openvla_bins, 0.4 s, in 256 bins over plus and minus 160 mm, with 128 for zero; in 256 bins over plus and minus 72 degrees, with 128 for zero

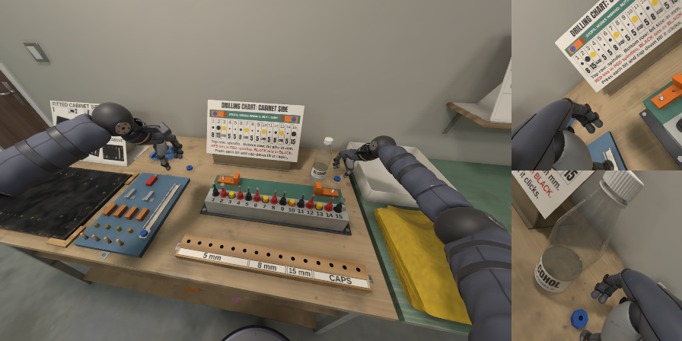R 389 0 784, 0 75 66, -23 -64 73, 48, tips 15 15 124, 23 78 125, 6 79 125, -10 40 66, -21 39 59. L -284 -34 590, 0 75 66, -17 65 -74, 49, tips 15 -15 124, 24 -79 126, 6 -78 126, -10 -40 66, -22 -39 60. Base. Camera 582, 0 -75 -66

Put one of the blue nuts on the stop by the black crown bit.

128 152 150 128 131 131 128 128 128 128 128 128 128 128 128 128 128 128 128 128 128 128 128 128 128 128 128 128 129 128 128 128 128 128 128 128 128 128 128 128 128 128 128 128 128 128 128
